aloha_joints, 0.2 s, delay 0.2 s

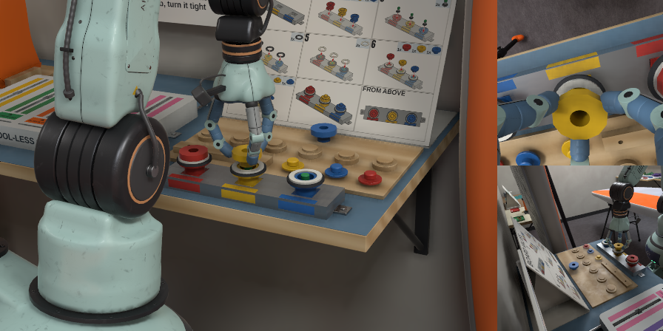R joints -18 1 129 -5 40 -38, 305 105 926, 0 0 -100, 49 87 0, 39, tips 0 -28 146, 24 14 146, -24 13 146. Torso joints 212. Camera -546 -739 1431, 65 64 -41, 69 -72 -4
[-0.323, 0.014, 2.258, -0.087, 0.701, -0.670, 0.27, 0.000, -0.028, 0.146, 0.024, 0.014, 0.146, -0.024, 0.013, 0.146, 0.212]

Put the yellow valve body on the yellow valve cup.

[-0.319, 0.031, 2.268, -0.088, 0.675, -0.671, 0.17, 0.000, -0.013, 0.140, 0.005, 0.003, 0.137, -0.004, 0.002, 0.137, 0.212]
